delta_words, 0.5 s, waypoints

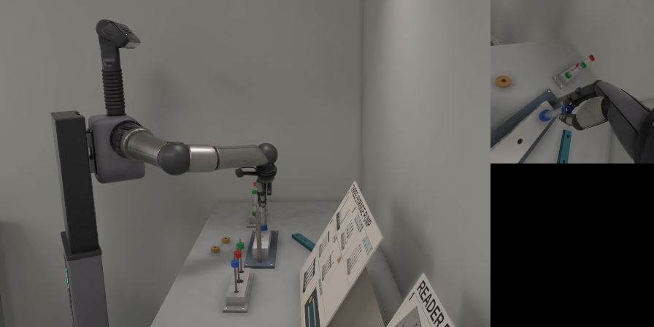R 37 471 1556, 0 100 -2, 0 2 100, 11, tips 12 26 104, 20 50 105, 5 50 106, -9 34 55. Base. Camera 604, -1 21 98, 100 4 0

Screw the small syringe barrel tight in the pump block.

R left 1 cw 62 close 11t502511497i498492498m499493497r500500495 B500500500
